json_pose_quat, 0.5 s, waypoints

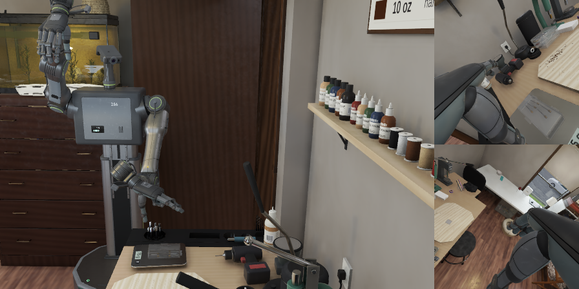R 710 3 811, 0 0 -100, 100 0 0, 114, tips 18 -13 147, 25 124 148, 5 125 149, -15 125 145, -33 123 122. L 699 336 164, 11 26 -96, -31 -91 -29, 114, tips 17 5 148, 32 -171 115, 5 -169 133, -12 -45 69, -25 -45 65. Camera 2211 570 902, -96 1 -27, 0 100 1
{"right": {"position": [0.710, 0.003, 0.811], "rotation": [0.000, -0.707, -0.707, 0.002], "gripper": 0.114, "thumb": [0.018, -0.013, 0.147], "index": [0.025, 0.124, 0.148], "middle": [0.005, 0.125, 0.149], "ring": [-0.015, 0.125, 0.145], "little": [-0.033, 0.123, 0.122]}, "left": {"position": [0.699, 0.336, 0.164], "rotation": [0.141, -0.976, 0.165, -0.031], "gripper": 0.114, "thumb": [0.017, 0.005, 0.148], "index": [0.032, -0.171, 0.115], "middle": [0.005, -0.169, 0.133], "ring": [-0.012, -0.045, 0.069], "little": [-0.025, -0.045, 0.065]}}

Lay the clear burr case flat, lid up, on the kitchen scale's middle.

{"right": {"position": [0.710, 0.004, 0.810]}, "left": {"position": [0.692, 0.336, 0.170], "rotation": [0.172, -0.968, 0.180, -0.031], "thumb": [0.018, 0.004, 0.148], "middle": [0.004, -0.169, 0.133], "ring": [-0.012, -0.045, 0.070]}}
